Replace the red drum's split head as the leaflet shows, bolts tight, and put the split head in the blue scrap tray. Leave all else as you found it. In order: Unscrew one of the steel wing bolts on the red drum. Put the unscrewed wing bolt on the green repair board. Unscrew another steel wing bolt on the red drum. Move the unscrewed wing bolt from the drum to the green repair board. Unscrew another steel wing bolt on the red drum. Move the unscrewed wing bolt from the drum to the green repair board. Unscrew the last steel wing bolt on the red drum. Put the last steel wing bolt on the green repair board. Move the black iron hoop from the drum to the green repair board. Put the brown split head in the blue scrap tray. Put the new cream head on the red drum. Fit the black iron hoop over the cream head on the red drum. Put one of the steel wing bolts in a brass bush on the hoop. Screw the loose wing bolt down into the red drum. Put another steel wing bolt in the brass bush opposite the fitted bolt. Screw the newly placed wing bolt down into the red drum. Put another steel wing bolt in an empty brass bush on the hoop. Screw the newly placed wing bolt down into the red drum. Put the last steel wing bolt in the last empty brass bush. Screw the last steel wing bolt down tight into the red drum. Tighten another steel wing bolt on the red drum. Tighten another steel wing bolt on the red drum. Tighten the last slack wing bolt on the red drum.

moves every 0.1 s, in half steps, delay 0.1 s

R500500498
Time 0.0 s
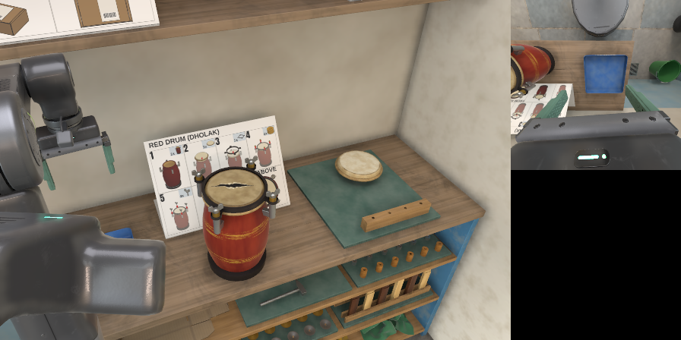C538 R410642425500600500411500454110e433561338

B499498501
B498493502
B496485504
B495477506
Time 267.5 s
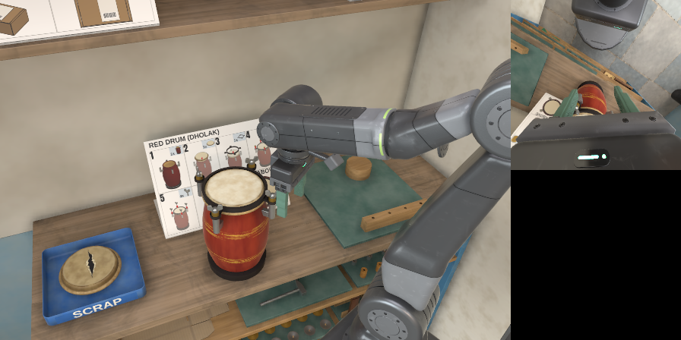C538 R521655421500600500448500414071e580560360

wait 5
R498500502
hold
hold
hold
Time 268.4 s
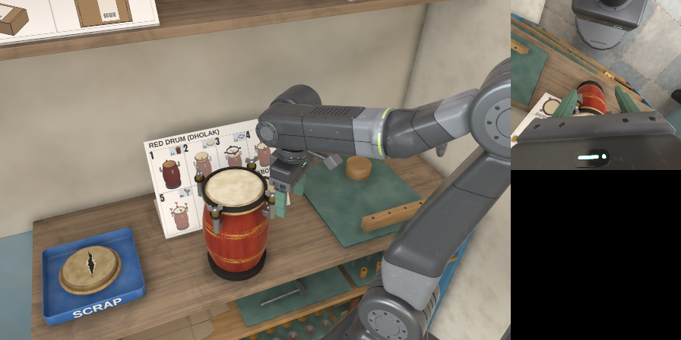C538 R520655421500600500448500414071e580560360

hold
hold
hold
hold
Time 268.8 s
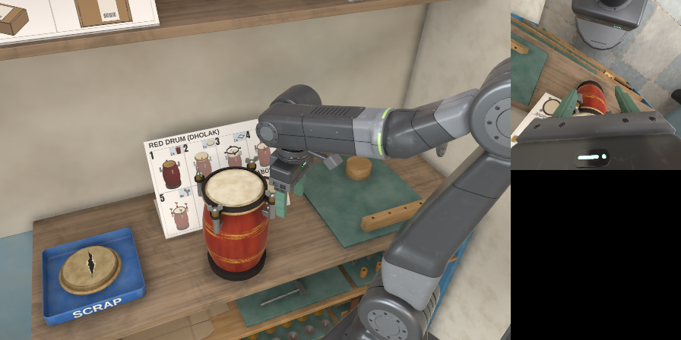C538 R520655421500600500448500414071e580560360

hold
hold
hold
hold
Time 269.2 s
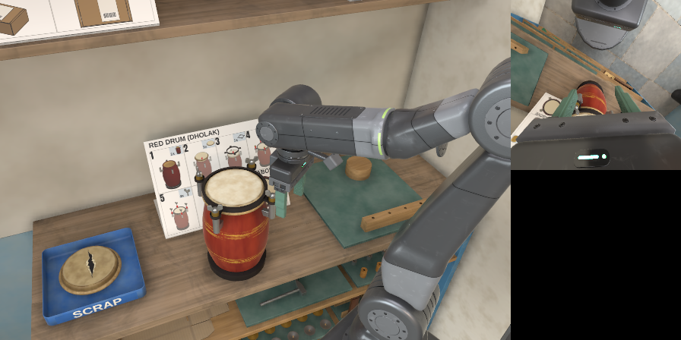C538 R520655421500600500448500414071e580560360

done
